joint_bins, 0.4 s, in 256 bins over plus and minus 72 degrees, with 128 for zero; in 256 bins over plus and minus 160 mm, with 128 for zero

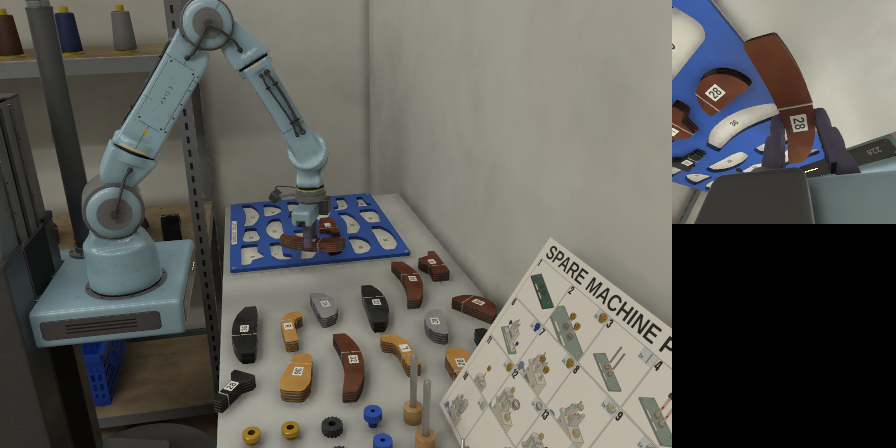R joints -14 29 -10 124 2 32 10, 467 39 857, 0 0 -100, -39 -92 0, 30. Torso joints 469. Base. Camera 350 -1164 1367, 13 92 -37, 99 -15 -3

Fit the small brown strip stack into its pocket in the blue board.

125 136 144 110 110 139 88 71 128 128 128 128
